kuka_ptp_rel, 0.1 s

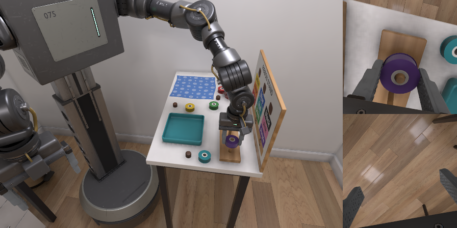R joints 111 44 -114 113 -76 10 157, 484 -316 1048, 0 0 -100, 0 100 0, 110. L joints 87 10 -128 49 -57 21 -101, 655 230 861, 0 0 -100, -85 -53 0, 48. Torso joints 805. Base. Camera 878 -301 1451, -55 54 -63, 73 68 -6

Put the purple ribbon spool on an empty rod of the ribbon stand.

L: PTP_REL {A1 -0.19, A2 -0.01, A3 -0.05, A4 -0.12, A5 0.14, A6 -0.05, A7 -0.03}
L: GRIP(44.8)
